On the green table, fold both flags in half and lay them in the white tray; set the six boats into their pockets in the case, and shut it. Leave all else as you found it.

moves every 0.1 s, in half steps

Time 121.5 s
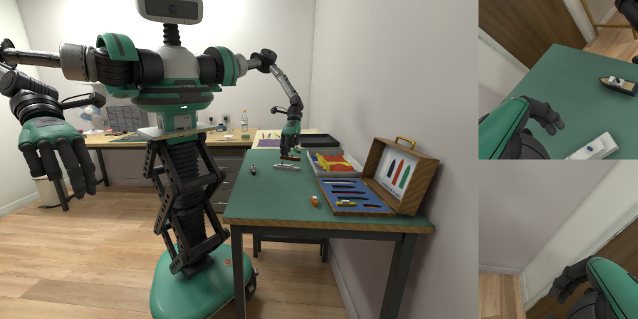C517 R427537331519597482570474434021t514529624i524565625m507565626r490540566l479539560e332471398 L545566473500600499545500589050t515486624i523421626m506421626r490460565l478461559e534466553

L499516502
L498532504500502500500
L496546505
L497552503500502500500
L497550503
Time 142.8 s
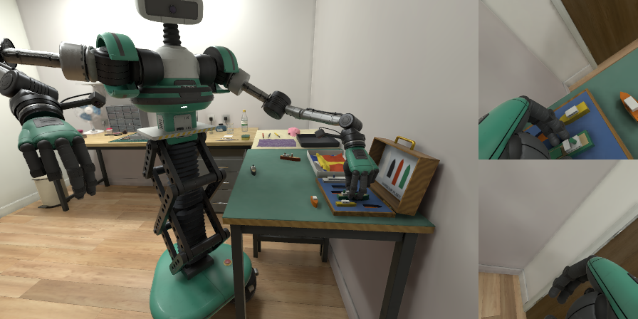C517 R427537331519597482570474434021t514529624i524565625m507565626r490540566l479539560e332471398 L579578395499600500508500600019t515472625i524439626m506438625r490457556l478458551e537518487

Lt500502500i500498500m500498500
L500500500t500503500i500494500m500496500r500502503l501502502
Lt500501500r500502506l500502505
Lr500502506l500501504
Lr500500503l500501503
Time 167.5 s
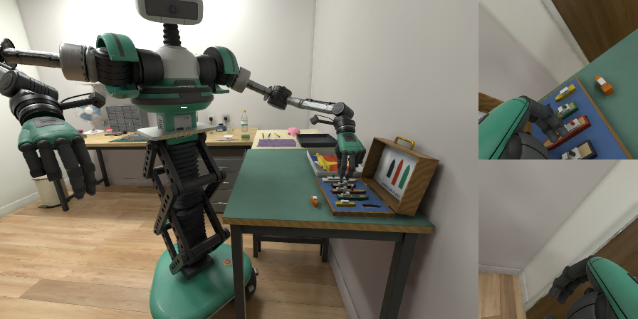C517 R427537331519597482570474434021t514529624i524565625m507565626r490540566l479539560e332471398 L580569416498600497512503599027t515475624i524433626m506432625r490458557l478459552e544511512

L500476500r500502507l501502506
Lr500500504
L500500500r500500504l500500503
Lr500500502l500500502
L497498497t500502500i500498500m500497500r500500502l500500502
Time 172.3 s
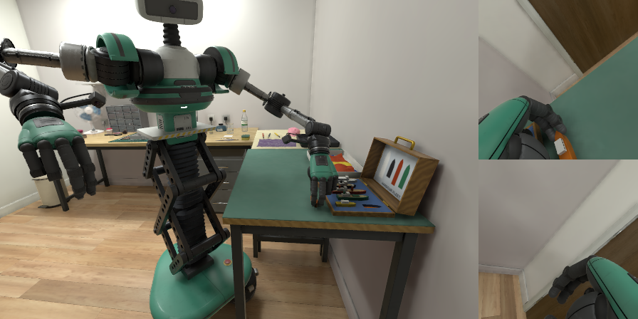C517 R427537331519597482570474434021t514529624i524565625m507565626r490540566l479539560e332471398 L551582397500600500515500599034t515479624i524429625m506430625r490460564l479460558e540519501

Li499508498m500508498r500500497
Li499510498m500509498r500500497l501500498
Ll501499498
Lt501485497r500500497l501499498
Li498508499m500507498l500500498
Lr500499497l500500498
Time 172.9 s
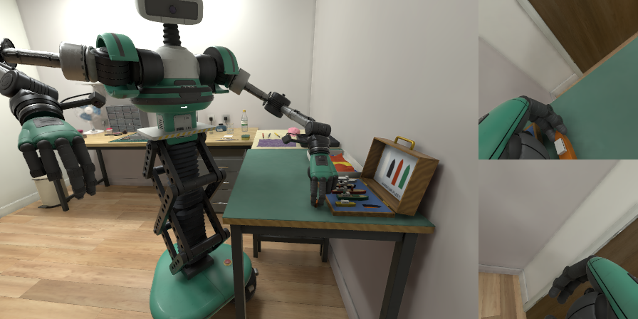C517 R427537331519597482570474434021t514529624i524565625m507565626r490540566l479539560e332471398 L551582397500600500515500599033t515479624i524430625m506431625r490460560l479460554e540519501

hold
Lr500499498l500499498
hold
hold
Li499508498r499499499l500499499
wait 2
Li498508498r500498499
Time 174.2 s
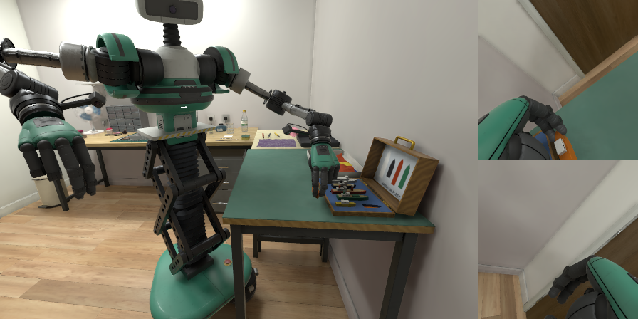C517 R427537331519597482570474434021t514529624i524565625m507565626r490540566l479539560e332471398 L552573397500600500514500599033t515479624i524430625m506431625r490457556l478458551e541516502

L516448494500480500500
L528462491500466500500
L539476486500452500500
L547488483500442500500
L549492482500436500500
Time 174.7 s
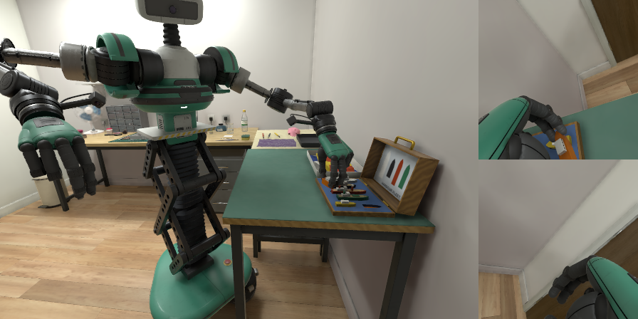C517 R427537331519597482570474434021t514529624i524565625m507565626r490540566l479539560e332471398 L561566394500600500476499597033t515479624i524430625m506431625r490457556l478458551e542514501

L552494481501434498500e498500471
L552496481501434498500e495500463
L555496480501434498500e490502454
L553494479501434498500e487502446
L552494481501434498500e485498439
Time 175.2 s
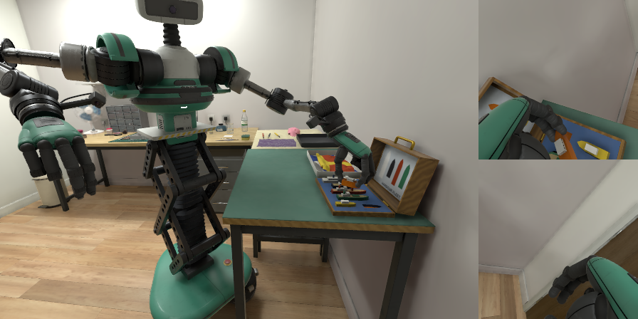C517 R427537331519597482570474434021t514529624i524565625m507565626r490540566l479539560e332471398 L574564388499600501426499567033t515479624i524430625m506431625r490457556l478458551e541514491

L552496481501434498500
L552496481501436498500
L547502483501440498500
L539512486501448498500
L528522491501462498500
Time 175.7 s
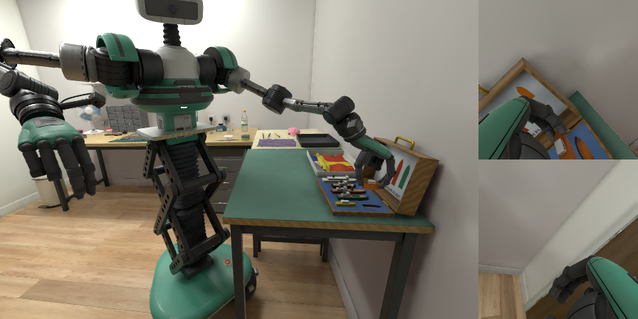C517 R427537331519597482570474434021t514529624i524565625m507565626r490540566l479539560e332471398 L586565384499600500402499522033t515479624i524430625m506431625r490457556l478458551e534511472

L518532495501476498500
L509540500
L502538501
L500530500500500500500
L500518500
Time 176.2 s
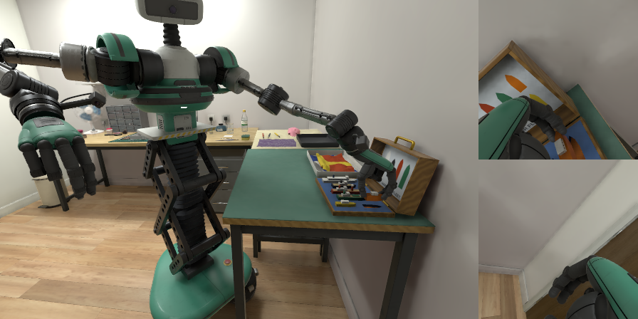C517 R427537331519597482570474434021t514529624i524565625m507565626r490540566l479539560e332471398 L588574384499600501401499515033t515479624i524430625m506431625r490457556l478458551e529511465

hold
hold
hold
hold
L495504498497500488500
L490508493494500478500
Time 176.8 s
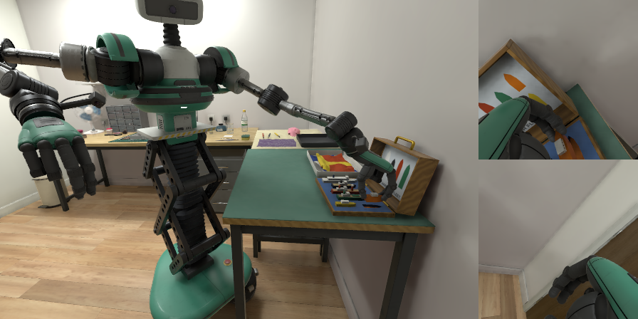C517 R427537331519597482570474434021t514529624i524565625m507565626r490540566l479539560e332471398 L588575383502600500401502515033t515479624i524430625m506431625r490457556l478458551e529512466

L489512495495502481500
L494510499497502488500
L498510504499500493500
L499508502
L499506502
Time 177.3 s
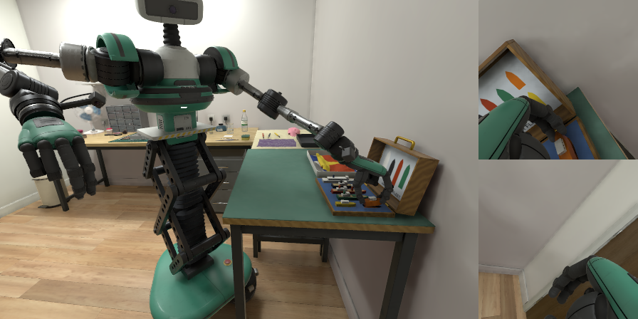C517 R427537331519597482570474434021t514529624i524565625m507565626r490540566l479539560e332471398 L587577383513599497402514515033t515479624i524430625m506431625r490457556l478458551e529516468

L497504501
L498502499501500503500
L500502500499500506500
L503500499501500512500
L504502502503500514500i498509497m501506498
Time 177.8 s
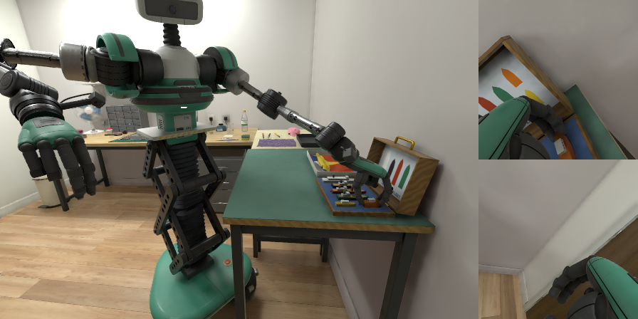C517 R427537331519597482570474434021t514529624i524565625m507565626r490540566l479539560e332471398 L587579383509600498402509515033t515479624i524430625m506431625r490457556l478458551e528515467

L503502499501500513500
L502506501500500511500
L502504501501500507500
L500502500
hold
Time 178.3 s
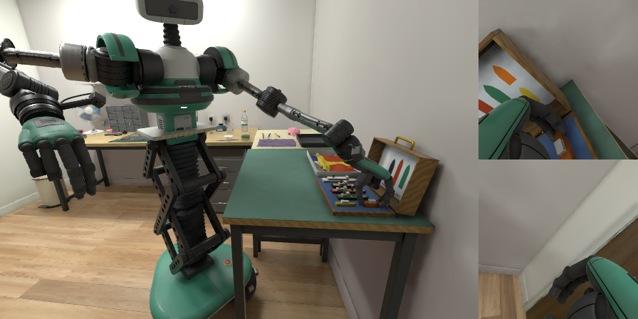C517 R427537331519597482570474434021t514529624i524565625m507565626r490540566l479539560e332471398 L587580383501600499401501515034t515479624i524430625m506431625r490457556l478458551e527513464

hold
Lt501489498i499507498m500505498
Lt500496500i500502500m500502500
Lt500501500i500499500m500499500
Lt500501500i500499500m500499500
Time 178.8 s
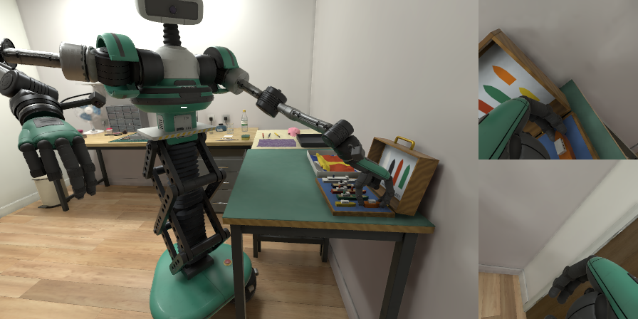C517 R427537331519597482570474434021t514529624i524565625m507565626r490540566l479539560e332471398 L587580383501600499401501515036t515480624i524429625m506430626r490457556l478458551e527513464

Lt500502500i499498500m500498500
Lt500502500i499498500m500498500
Lt500505500i499494500m500492500r500501501l500501501
Lt500506500i500490500m501488500r500500503
Li500490500m501488499r500501504l501502505
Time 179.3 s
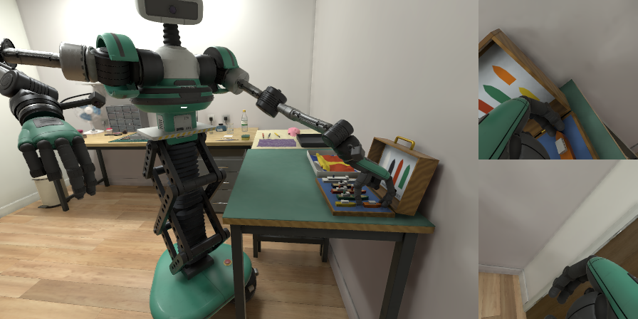C517 R427537331519597482570474434021t514529624i524565625m507565626r490540566l479539560e332471398 L587580383501600499401501515050t515485624i523421625m506420626r490457558l478459552e527513464

Li500496500m501496499r500502507l500501503
Lm500501500l501501506
Li500502500r500500503
Lt500503500r500500502l501501504
L500498500r500500502l500500502
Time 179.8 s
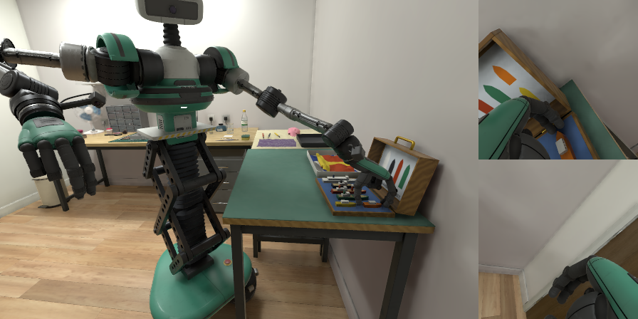C517 R427537331519597482570474434021t514529624i524565625m507565626r490540566l479539560e332471398 L587580383501600499401501515052t515486624i523419625m506419625r490459564l479461559e527513464

L500496500
L500486500t500503500r500501501
L500476500t500503500r500501501
L500462500t500503500
L500454500t500500501
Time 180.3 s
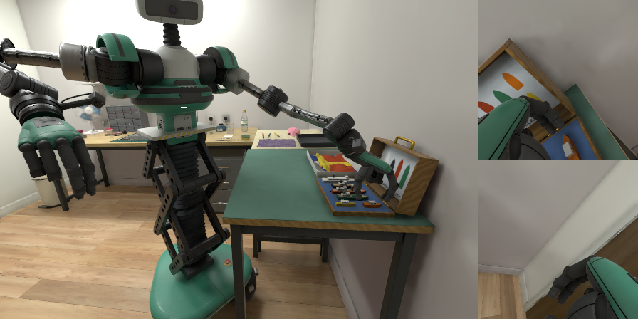C517 R427537331519597482570474434021t514529624i524565625m507565626r490540566l479539560e332471398 L587574383501600499401501515055t515489624i523419625m506419625r490460566l479461559e529513466

L500452500t500499500e519486512
L502460501t500498500
L500476500
hold
hold
hold
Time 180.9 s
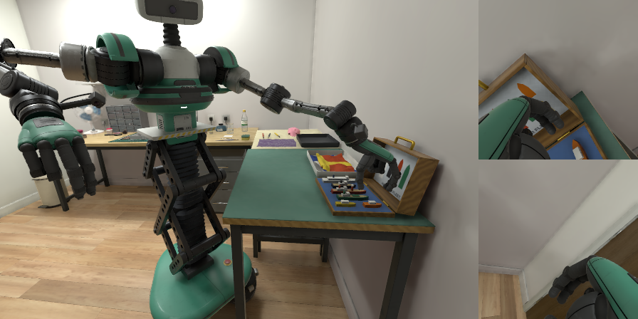C517 R427537331519597482570474434021t514529624i524565625m507565626r490540566l479539560e332471398 L587567383501600499401501515053t515487624i523419625m506419625r490460566l479461559e532510468

L500484500t500495500i500506500m500506500
L501466503t500489500i500511500m500511500
L508446508498500495500t500488500i500512500m500512500
L512436516499500488500t500489500i500512500m500512500
L521424527497500481500t500491500i500504500m500505500
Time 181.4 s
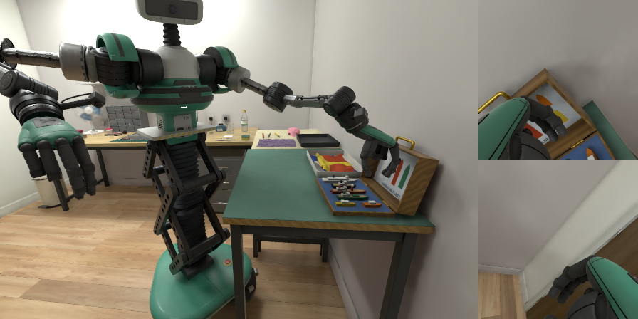C517 R427537331519597482570474434021t514529624i524565625m507565626r490540566l479539560e332471398 L589555385507600498401507515026t515475625i524433625m506433626r490460566l479461560e535509472

L529418534498500475500t500497500i500505500m500505500
L534416541498498471500t500496500e533484554
L535414544497500468500t500495498i500504499m500504498r500500499
L536414547497500468500t500498500i500501500m500501500r500499500
L537416545497500468500r500499500
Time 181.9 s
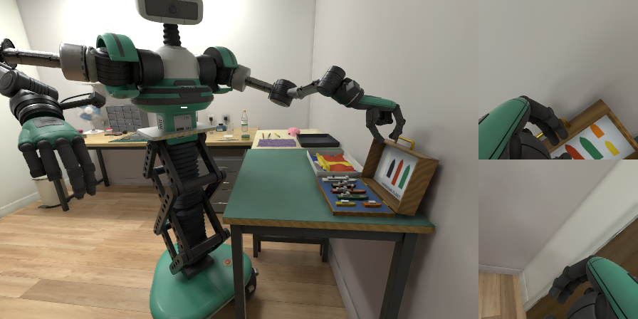C517 R427537331519597482570474434021t514529624i524565625m507565626r490540566l479539560e332471398 L599533396533594494407534514017t515469624i524437625m506437625r490460566l479461559e543506485

L537430540498498471500r500500501
L536448533498498475500
L532476521499500482500
L529500513499500488500
L524518506
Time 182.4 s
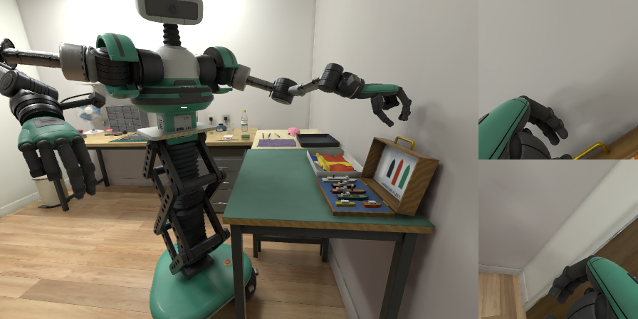C517 R427537331519597482570474434021t514529624i524565625m507565626r490540566l479539560e332471398 L608525402549587493414549512018t515470625i524437625m506437626r490460567l479461560e546504493

L517524501
hold
L503506499
L500500500
hold
L500502500
L504508500
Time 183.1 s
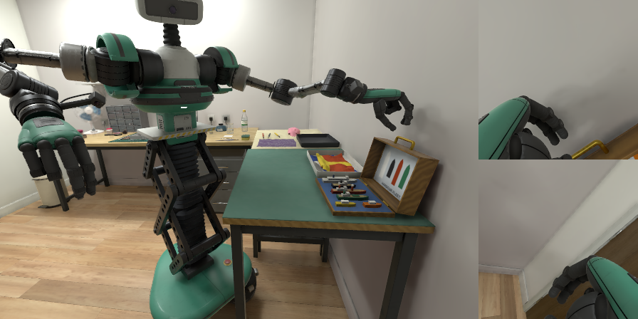C517 R427537331519597482570474434021t514529624i524565625m507565626r490540566l479539560e332471398 L609528402549587493414550512018t515470625i524437625m506437626r490460567l479461559e545505492

L509516500e501498498
L513526499e499500497
L516530498
L516530498
L515528500
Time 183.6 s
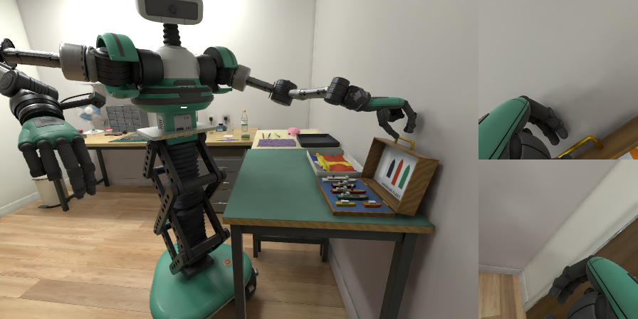C517 R427537331519597482570474434021t514529624i524565625m507565626r490540566l479539560e332471398 L613534401549587493414549512018t515470625i524437625m506437626r490460567l479461559e545506491

L513522499
L511518500
L507514499
L504512500
L504506500
